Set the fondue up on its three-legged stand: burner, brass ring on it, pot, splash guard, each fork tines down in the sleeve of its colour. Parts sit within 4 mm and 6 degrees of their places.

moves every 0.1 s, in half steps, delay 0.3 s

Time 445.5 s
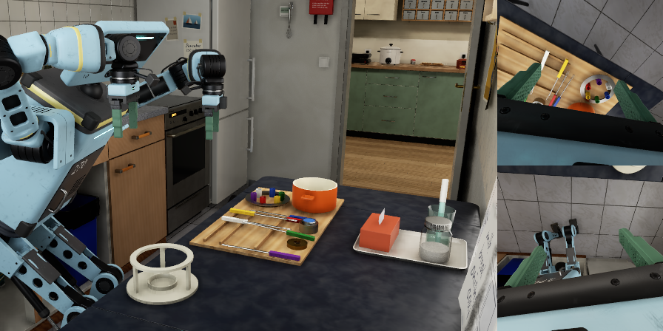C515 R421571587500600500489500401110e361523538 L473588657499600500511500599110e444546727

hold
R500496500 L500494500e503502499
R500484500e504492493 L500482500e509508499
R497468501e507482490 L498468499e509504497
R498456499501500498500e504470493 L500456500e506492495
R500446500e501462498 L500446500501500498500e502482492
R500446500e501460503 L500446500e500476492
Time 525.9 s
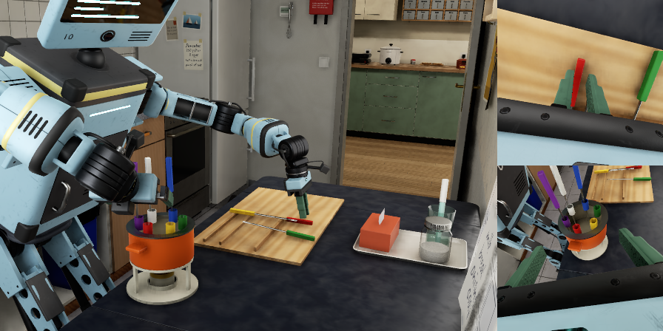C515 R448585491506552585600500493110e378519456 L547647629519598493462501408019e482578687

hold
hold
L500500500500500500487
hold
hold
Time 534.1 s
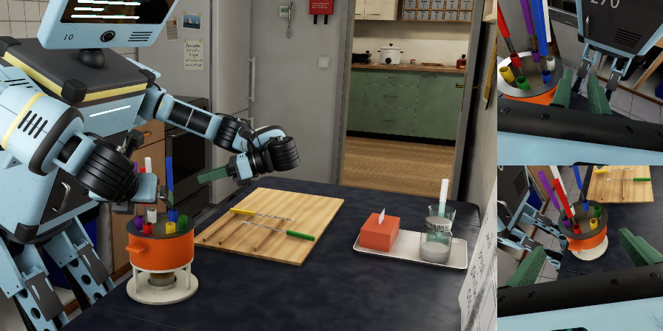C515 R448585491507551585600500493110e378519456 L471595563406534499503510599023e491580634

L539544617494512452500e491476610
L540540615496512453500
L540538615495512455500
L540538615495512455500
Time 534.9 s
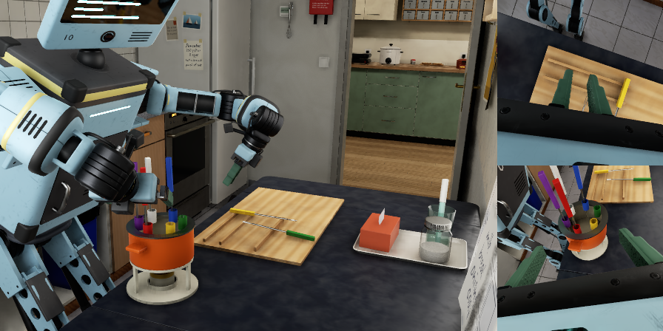C515 R448585491507552585600499493110e378519456 L487615615452588507527507596023e487567684

L518560550498506479500
L509548519500504487500
L504528501500502494500
hold
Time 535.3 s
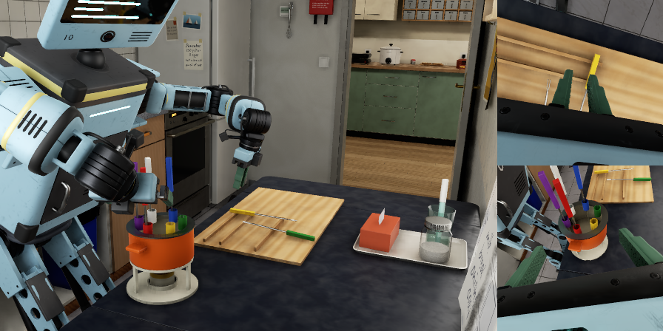C515 R448585492507552585600499493110e378519456 L495626637478597506535502594023e474566704

hold
hold
L510524507
L521546515
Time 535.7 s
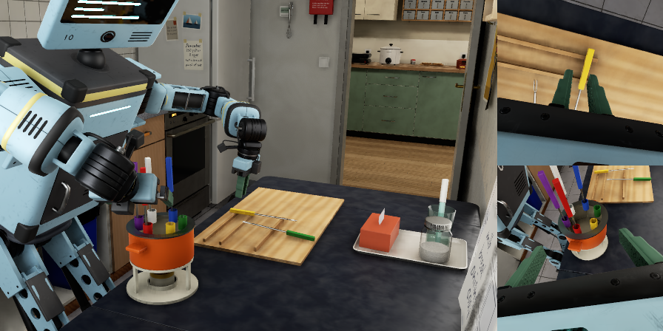C515 R448585491506552585600500493110e378519456 L496632640484599506537500593023e472567706

L517554512
L509552505
L504544501
L502534501
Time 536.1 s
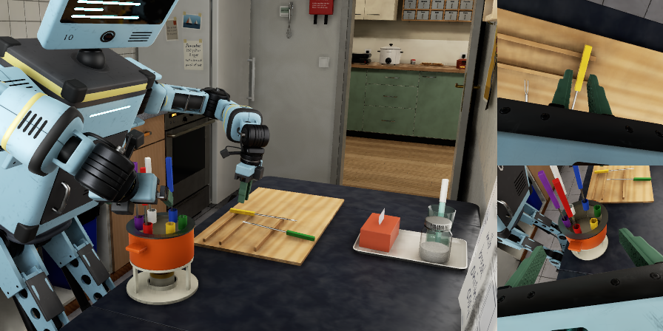C515 R448585491506552585600500493110e378519456 L498639642484598506537500593023e472569705

L500520500
hold
L500500500
hold
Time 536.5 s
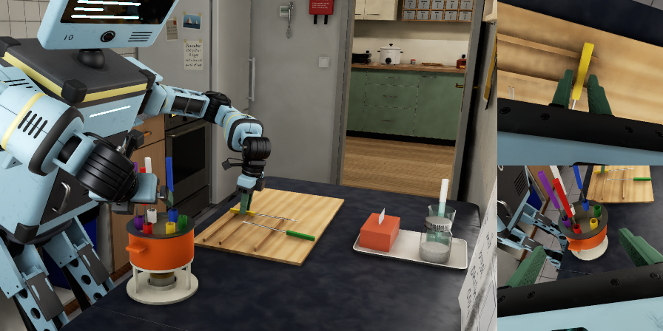C515 R448585491506552585600500493110e378519456 L499648642484598506537500593023e472572704

L500500500500500500483
hold
hold
hold
hold
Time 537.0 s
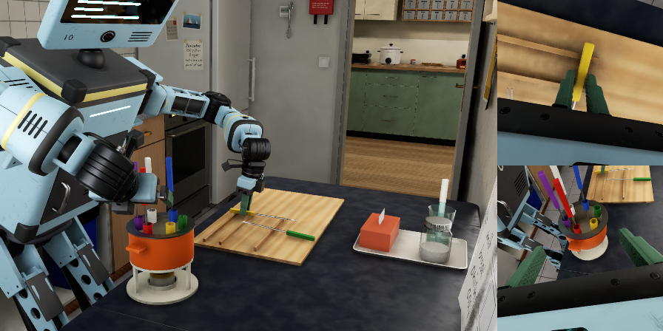C515 R448585491506552585600500493110e378519456 L499648642484598506537500593012e472573704

hold
L499474497499500502500
L495444494498498506500
L489418480498492512500
L478402464497488518500e516474488
L465402443495488524500
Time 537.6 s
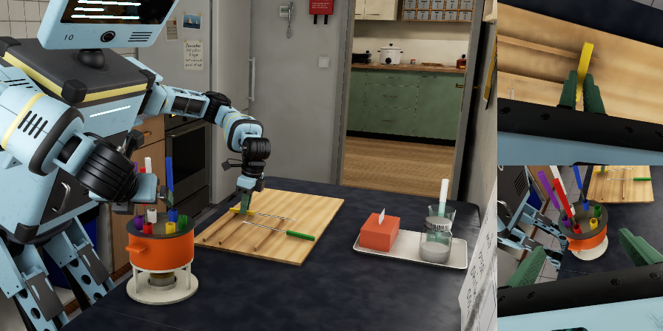C515 R448585491506552585600500493110e378519456 L499646642483598506537501593011e472572704

L456412426494486525500
L448424412493484529500
L445430407492482531500
L448432404492480533500e537496442
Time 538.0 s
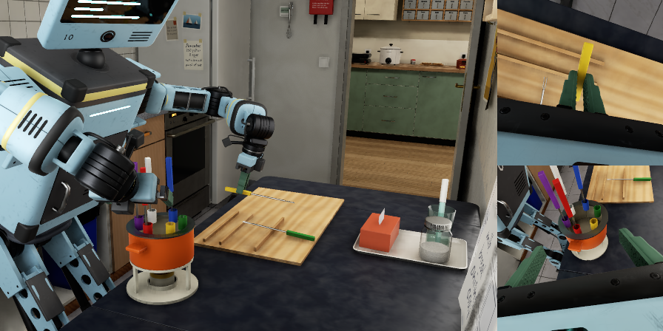C515 R448585491506552585600500493110e378519456 L494626634471596501529507595011e475567702

L453430402492480533500
L458428401491480535500
L459426401490478539500
L464424401490476539500
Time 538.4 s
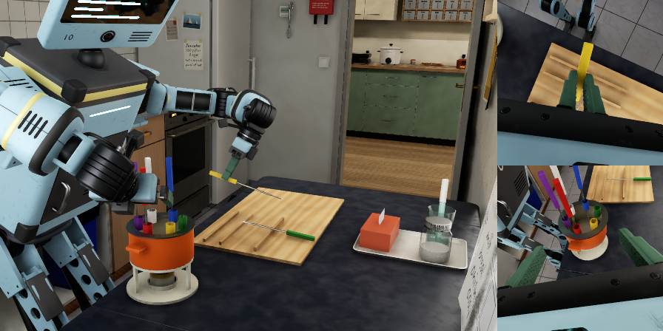C515 R448585491506552585600500493110e378519456 L483610614451587491513517598011e483567691

L469424398489474541500e520504443
L473422397489474543500e517504445
L478422397488474545500e513512445
L481422393488472546500e509518444
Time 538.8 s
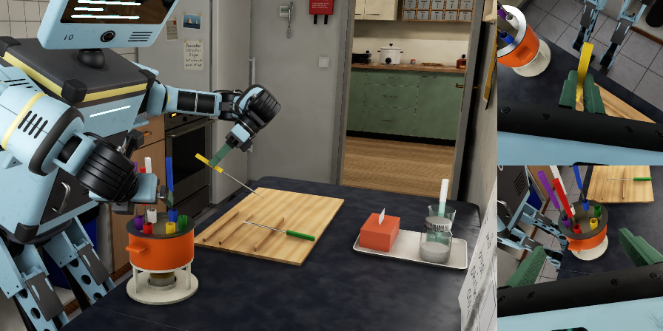C515 R448585491506552585600500493110e378519456 L475593592431569477491524597011e490568678

L483424392487470548500e505522449
L483432388488468551500
L483442386488468551500
L481454381486468552500
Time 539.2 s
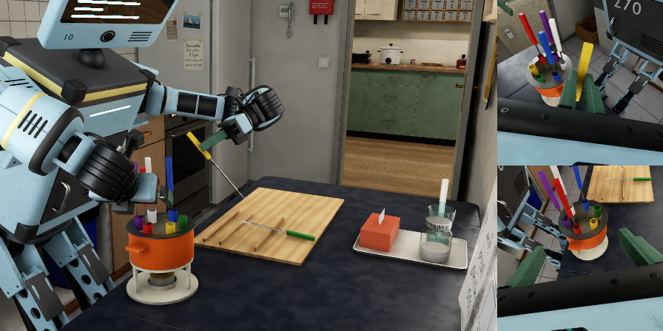C515 R448585491506552585600500493110e378519456 L470576569420541457464524590011e493570665

L476470382487470548500
L468488387489474541500
L462502400493480529500e478544437
L465508430495488515500e484524451
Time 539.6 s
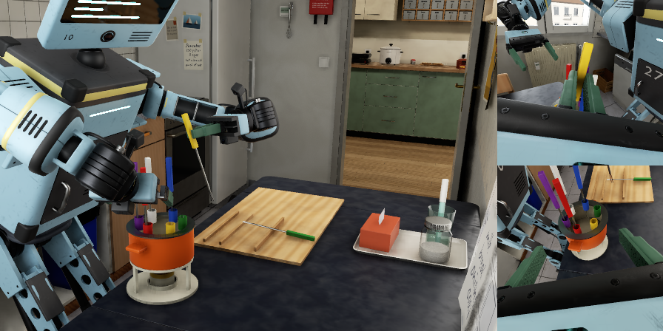C515 R448585491506552585600500493110e378519456 L466562543423505436437512577011e493579651

L473508460
L486506483
hold
hold
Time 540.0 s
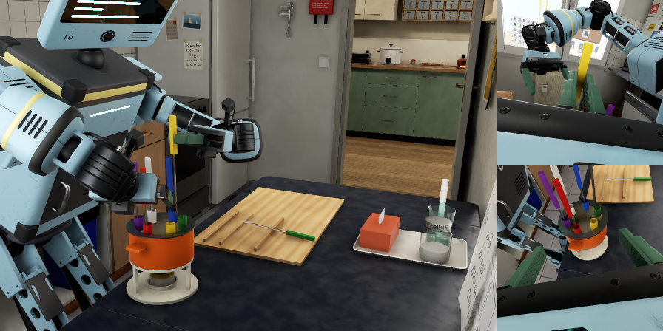C515 R448585491506552585600500493110e378519456 L459561522434484427426500567011e489588637

hold
hold
L498510499502500501500
L498520499
L500526500502500501500
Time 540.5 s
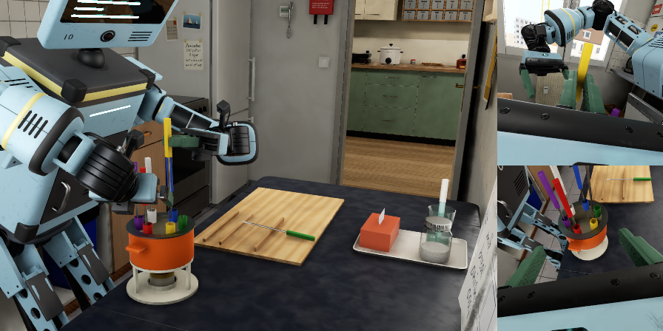C515 R448585491506552585600500493110e378519456 L457561520435484426425500566011e488588636

L500526500
L500526500
L501530498
L501550498
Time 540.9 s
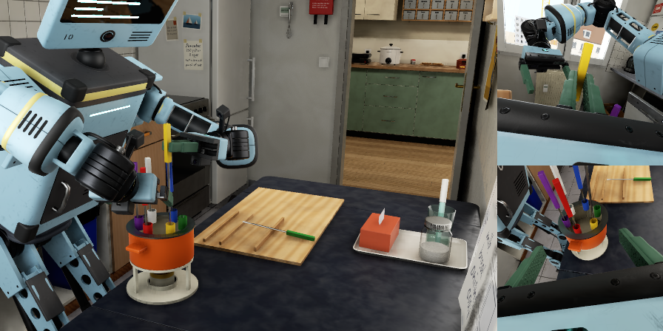C515 R448585491506552585600500493110e378519456 L457565520435485426425499566011e487590636

L500572500
L500578500
L500574500
L500546500
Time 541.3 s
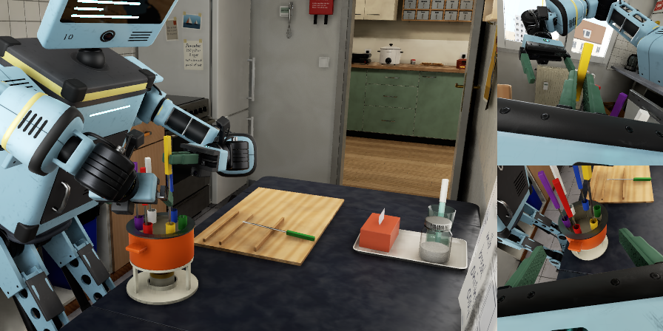C515 R448585491507552585600500493110e378519456 L457573520435485426425499566011e485594636

hold
L500500500
hold
hold
